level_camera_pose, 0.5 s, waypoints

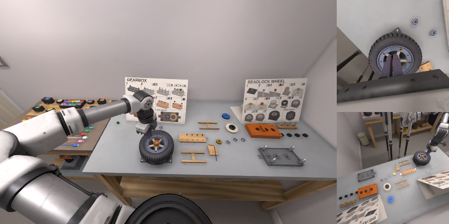R -98 501 377, 0 100 0, 36 0 93, 5. Base. Head 0 42. Camera 627, 0 67 74, 100 0 0
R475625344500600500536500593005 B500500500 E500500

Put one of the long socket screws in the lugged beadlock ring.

R473629343500600500532500595000
